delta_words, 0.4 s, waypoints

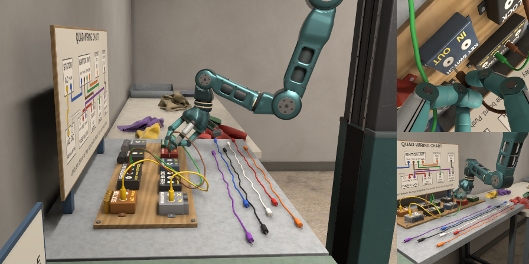R -73 343 1194, -63 70 -35, -60 -72 -36, 11, tips 0 15 130, 11 7 152, -11 7 152. Base. Camera 1310, 1 24 97, 100 -3 0

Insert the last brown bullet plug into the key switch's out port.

R right 1 down 12 away 1 tipnear 1 close 11t500500501i484491490m517491489 B500500500
